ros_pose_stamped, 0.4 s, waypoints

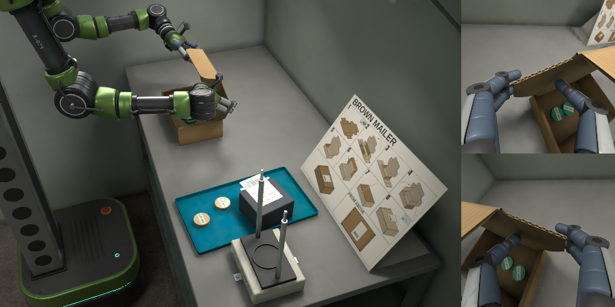R 609 -199 969, 68 44 -58, 41 -89 -20, 55, tips 0 -37 145, 12 35 147, -12 35 146. L 618 76 968, 64 -50 -59, -48 -85 20, 54, tips 0 36 146, 12 -35 147, -12 -35 146. Base. Camera 175 -1364 1814, 28 70 -66, 93 -37 0
right_pose: {position: {x: 0.6094, y: -0.1995, z: 0.9692}, orientation: {x: -0.878, y: -0.144, z: -0.419, w: 0.182}}
right_gripper: {position: 0.0546}
right_thumb: {thumb_x: 0.0000, thumb_y: -0.0366, thumb_z: 0.1453}
right_index: {index_x: 0.0115, index_y: 0.0349, index_z: 0.1469}
right_middle: {middle_x: -0.0115, middle_y: 0.0353, middle_z: 0.1465}
left_pose: {position: {x: 0.6182, y: 0.0759, z: 0.9683}, orientation: {x: 0.872, y: -0.184, z: 0.407, w: 0.200}}
left_gripper: {position: 0.0543}
left_thumb: {thumb_x: 0.0000, thumb_y: 0.0363, thumb_z: 0.1456}
left_index: {index_x: 0.0115, index_y: -0.0346, index_z: 0.1465}
left_middle: {middle_x: -0.0115, middle_y: -0.0354, middle_z: 0.1463}
base: {forward: 0.0000, left: 0.0000, turn_left: 0.000}

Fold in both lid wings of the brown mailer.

right_pose: {position: {x: 0.5918, y: -0.1825, z: 0.9714}, orientation: {x: -0.882, y: 0.128, z: -0.447, w: 0.073}}
right_gripper: {position: 0.0543}
right_thumb: {thumb_x: 0.0000, thumb_y: -0.0363, thumb_z: 0.1453}
right_index: {index_x: 0.0115, index_y: 0.0348, index_z: 0.1469}
right_middle: {middle_x: -0.0115, middle_y: 0.0355, middle_z: 0.1464}
left_pose: {position: {x: 0.5997, y: 0.0604, z: 0.9703}, orientation: {x: 0.889, y: 0.090, z: 0.441, w: 0.088}}
left_gripper: {position: 0.0540}
left_thumb: {thumb_x: 0.0000, thumb_y: 0.0364, thumb_z: 0.1455}
left_index: {index_x: 0.0115, index_y: -0.0349, index_z: 0.1465}
left_middle: {middle_x: -0.0115, middle_y: -0.0353, middle_z: 0.1464}
base: {forward: 0.0002, left: 0.0000, turn_left: 0.000}
